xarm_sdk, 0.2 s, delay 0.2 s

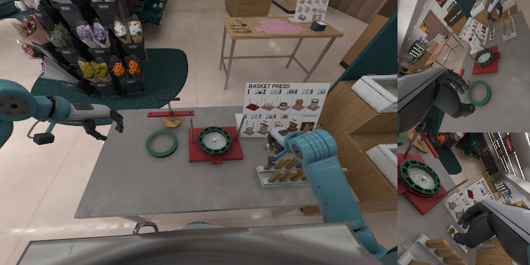R 388 -312 214, 3 -25 -97, 100 1 3, 20, tips 15 29 124, 23 64 125, 6 64 125. L 416 271 312, 0 0 -100, -70 71 0, 35, tips 15 -22 124, 24 -72 125, 7 -72 125. Base. Head -3 53. Camera 112 -4 696, 60 -3 -80, -5 -100 0
right.set_servo_cartesian([388.4, -312.4, 214.4, 178.3, 14.7, 90.1])
right.set_gripper_position(178)
right.move_thumb(15.4, 29.0, 123.8)
right.move_index(23.2, 64.1, 125.1)
right.move_middle(6.0, 64.1, 125.0)
left.set_servo_cartesian([416.3, 271.0, 312.2, 180.0, 0.0, -135.3])
left.set_gripper_position(312)
left.move_thumb(14.6, -21.6, 124.1)
left.move_index(23.8, -72.2, 125.2)
left.move_middle(6.5, -71.5, 125.1)
base.move(0.0, 0.0, 0.0)
head.move(-2.9, 52.9)

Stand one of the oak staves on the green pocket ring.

right.set_servo_cartesian([382.1, -366.9, 185.2, 178.2, 14.8, 90.1])
right.set_gripper_position(210)
right.move_thumb(15.5, 27.8, 124.5)
right.move_index(23.4, 66.0, 125.4)
right.move_middle(6.0, 66.3, 125.2)
left.set_servo_cartesian([416.4, 270.9, 312.2, 180.0, 0.0, -135.2])
left.move_thumb(14.7, -21.5, 124.1)
left.move_middle(6.4, -72.3, 125.3)
